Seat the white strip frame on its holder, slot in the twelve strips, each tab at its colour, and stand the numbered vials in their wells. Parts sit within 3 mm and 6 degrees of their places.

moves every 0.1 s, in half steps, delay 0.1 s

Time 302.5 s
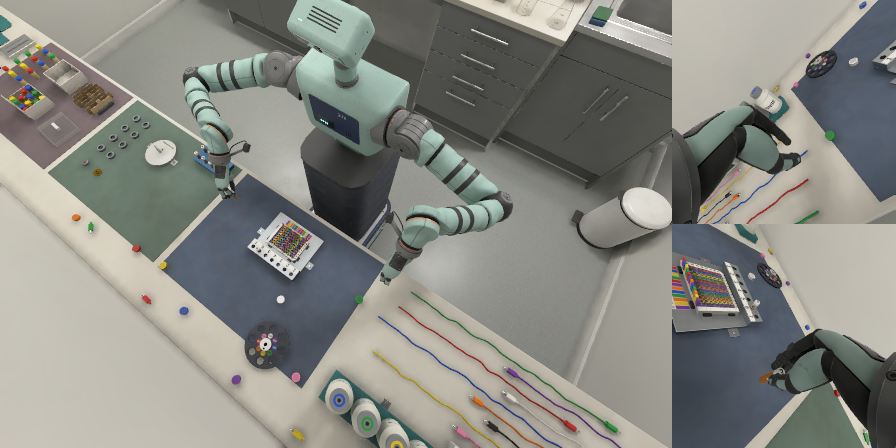C567 R408722370500600500483500401006t513529605i520546605m505549606e377689458 L529706297500600500553500585007t513475604i513447606m506463562e605692341

R557498419499520498500
R557498419499520498500
R557498419500520500500e547508391
R559498420499520498500
R557498419497522500500
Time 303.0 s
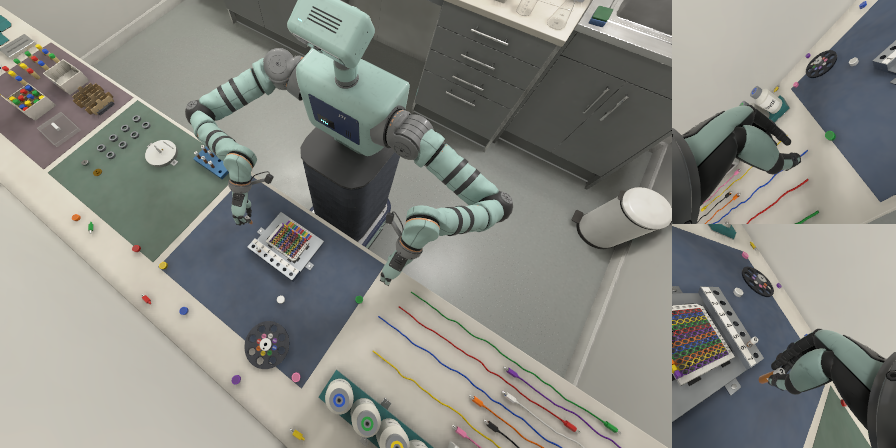C567 R424722346499600500465500406006t513529605i520546605m505549606e386692425 L529706296500600500553500585007t513475604i513447606m506463562e605692341

R556500420497522500500
R556502420499520498500
R553510423499520498500
R549524428499520498500
R535538448499516498500
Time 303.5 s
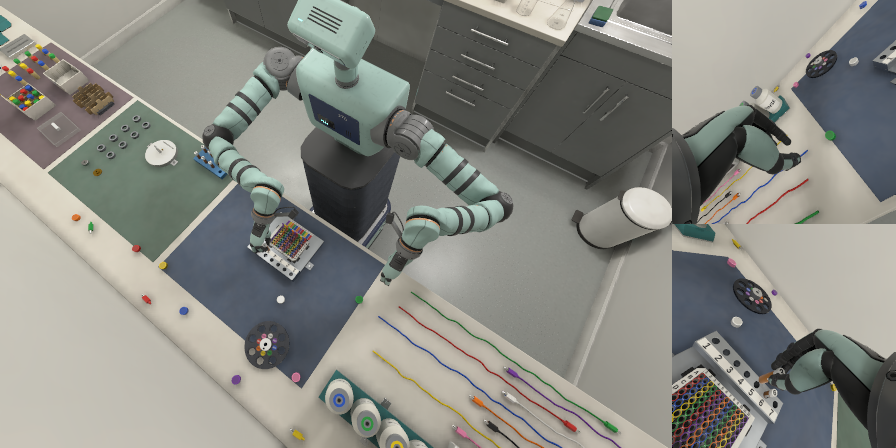C567 R440723322499600500447499415006t513529605i520546605m505549606e405689400 L529706296500600500553500585007t513475604i513447606m506463562e605692341

R513548479
R500542500
R494522505
hold
hold
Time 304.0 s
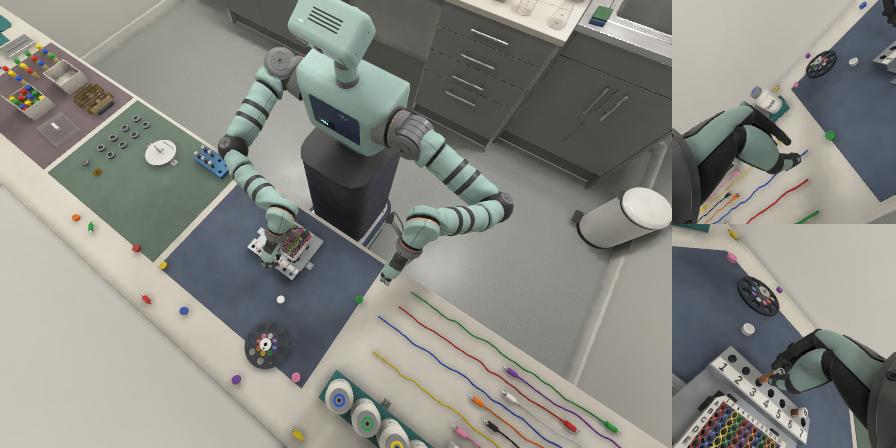C567 R445733314499600499441499419006t513529605i520546605m505549606e414694395 L529706297500600500553500585007t513475604i513447606m506463562e605692341

hold
hold
hold
hold
hold
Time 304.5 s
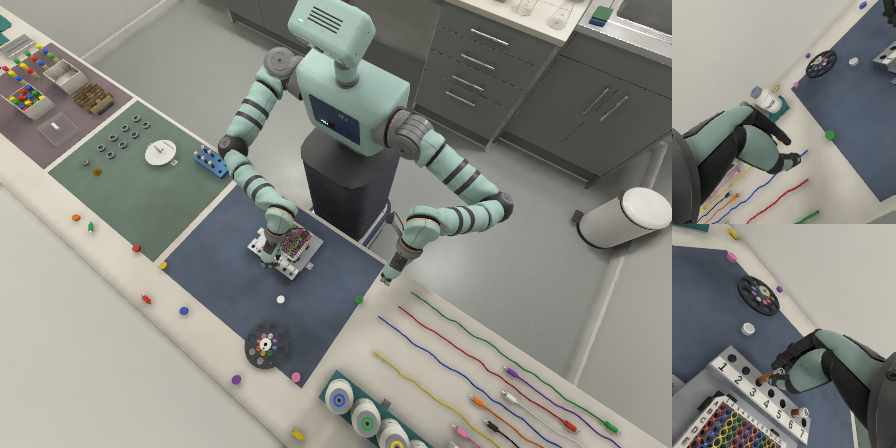C567 R444733314499600499441499419006t513529605i520546605m505549606e414694395 L529706296499600500553500585007t513475604i513447606m506463562e605692341

R499496506
hold
hold
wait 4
R500498503i500499499
R500500503501500502500
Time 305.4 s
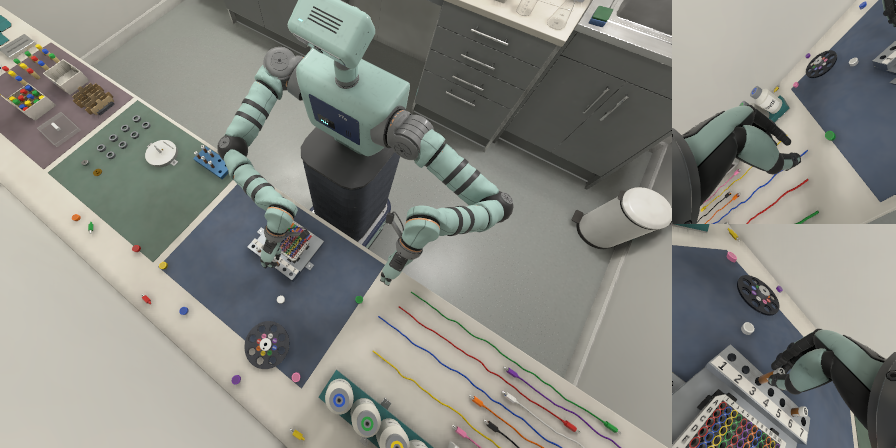C567 R444733315499600499441499419006t513529605i520546605m505549606e414694395 L529706296500600500553500585007t513475604i513447606m506463562e605692341

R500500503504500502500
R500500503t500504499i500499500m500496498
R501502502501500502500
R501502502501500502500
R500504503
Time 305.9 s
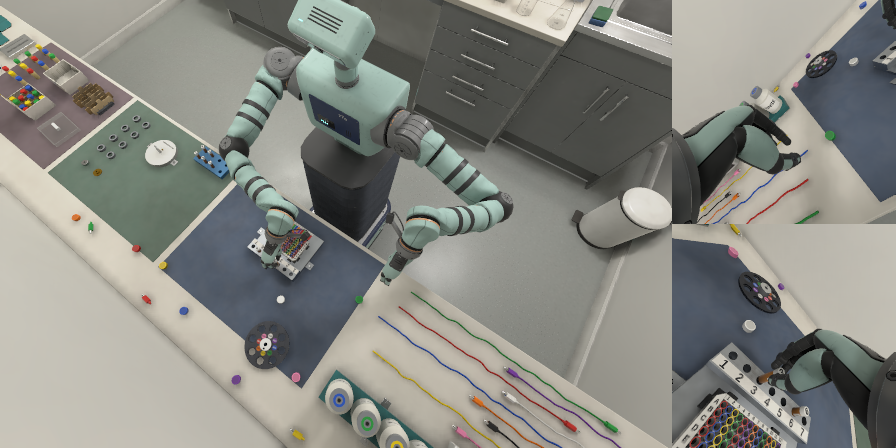C567 R445734315498600502441500419007t513529605i520547605m505549606e415694394 L529706296500600500553500585007t513475604i513447606m506463562e605692341

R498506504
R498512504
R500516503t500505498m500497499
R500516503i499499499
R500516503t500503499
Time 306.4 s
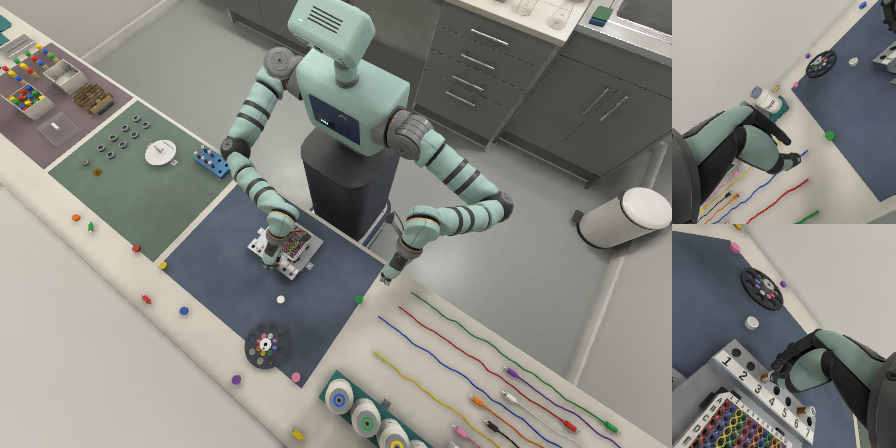C567 R444738315498600502441500419000t513533603i520546605m505544603e415695395 L529706297500600500553500585007t513475604i513447606m506463562e605692341

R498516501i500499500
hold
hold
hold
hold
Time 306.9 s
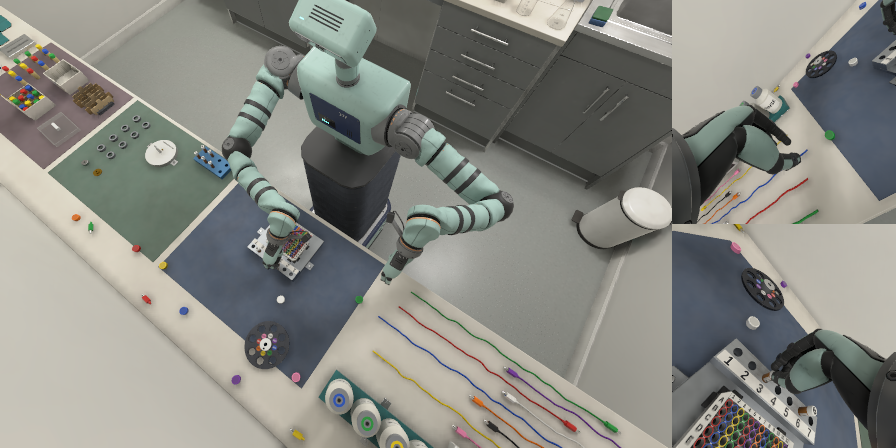C567 R445738315498600502441500419000t512534603i520545605m505542602e416696395 L529706297499600500553500585007t513475604i513447606m506463562e605692340

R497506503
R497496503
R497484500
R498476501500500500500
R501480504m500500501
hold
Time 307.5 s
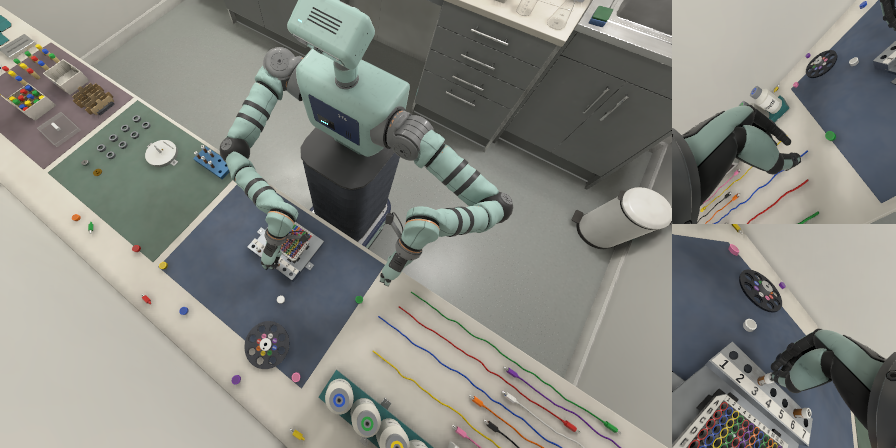C567 R444735314498600503441501419000t513535603i520545605m505545604e415695394 L529706296500600500553500585007t513475604i513447606m506463562e605692340

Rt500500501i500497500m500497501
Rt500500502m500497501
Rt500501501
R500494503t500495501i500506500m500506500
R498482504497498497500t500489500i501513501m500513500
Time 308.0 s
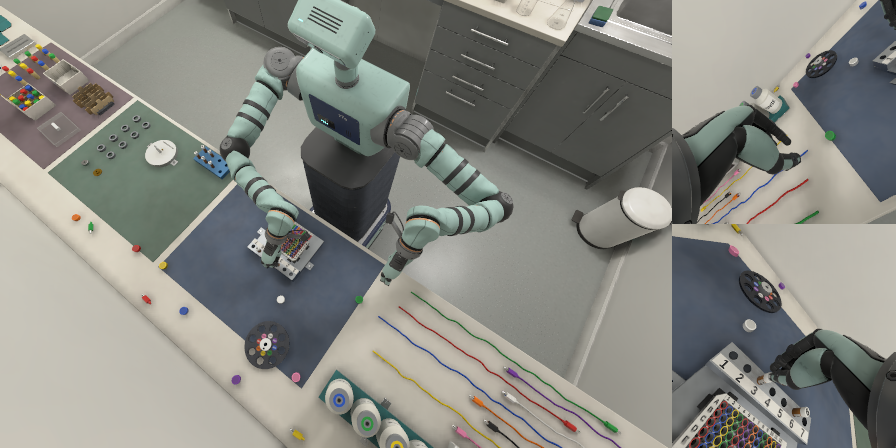C567 R444735314498600502441501419000t513534605i520543605m505543606e415694394 L529706296500600500553500585007t513475604i513447606m506463562e605692341

R493470514496496495500t500489500i500513501
R477456538497490497500i500508500m500508500
R459452560499484498500
R444466577500482500500t500498500
R438484588500482500500
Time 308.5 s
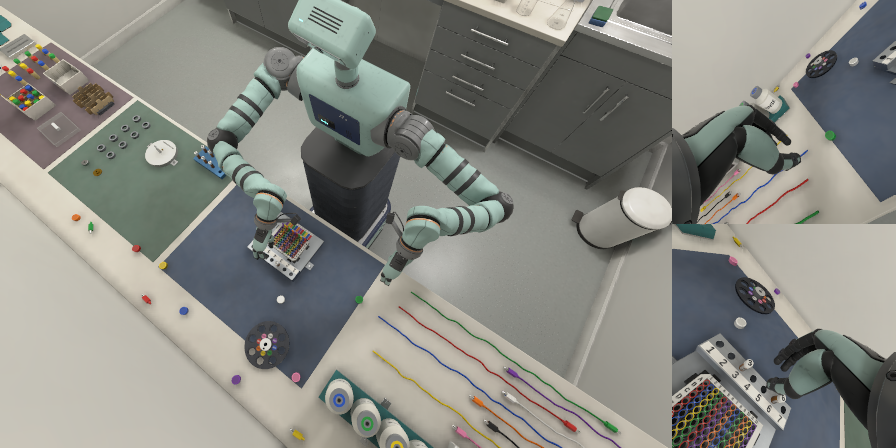C567 R438726323500600500449500414020t513523605i520556605m505556606e405692401 L529706296499600500553500585007t513475604i513447606m506463562e605692341

R436494592500482500500
R436498592502480499500
R435498590503480500500
R435498590503482500500
R436498592502482499500
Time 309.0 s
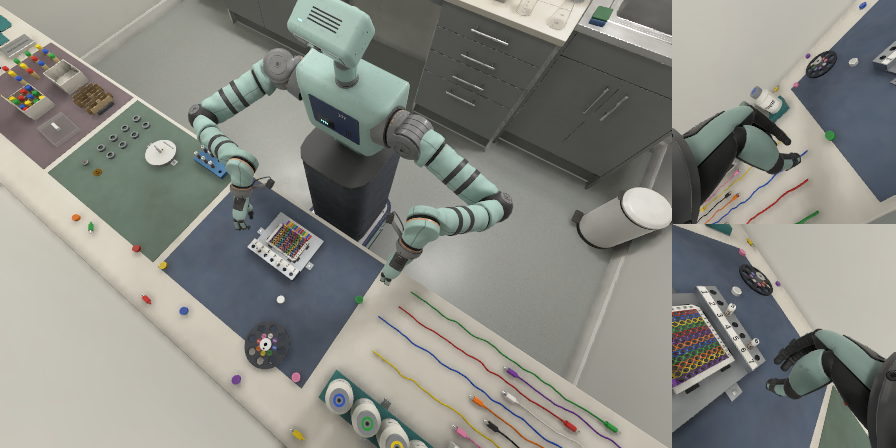C567 R421725348500600499465499406021t513523605i520556605m505556605e385694426 L529706296499600500553500585007t513475604i513447606m506463562e605692341

R436498592500480500500
R436498592501480502500
R436498592503482500500
R435498590502482499500
R433498592502480499500
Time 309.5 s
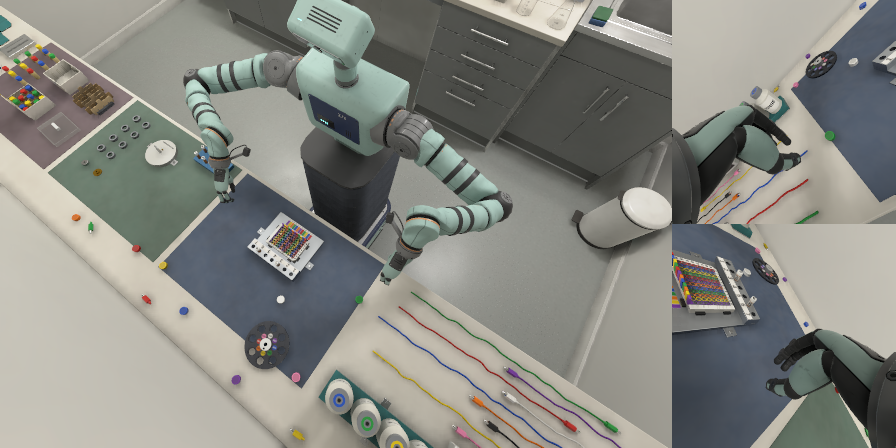C567 R403725373500600500483500402021t513522605i520556605m505556605e377690461 L529706297499600500553500585007t513475604i513447606m506463562e605693341

R436498592502480499500
R437498591501482502500
R437498591501482502500
R437500591500480500500
R436502589500480500500
